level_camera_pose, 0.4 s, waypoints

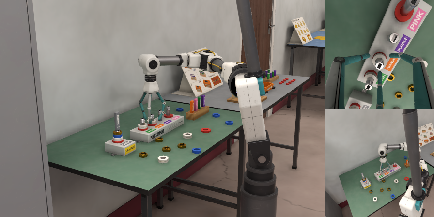R -69 717 2197, 0 100 0, 79 0 -61, 69, tips 0 -41 199, 35 21 199, -35 21 199. Base. Camera 795, 0 29 96, 100 2 0
R483679799500600500579500439069t500500500i500500500m500500500 B500500500

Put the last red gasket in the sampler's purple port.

R483651799499600500579501439069t500499500
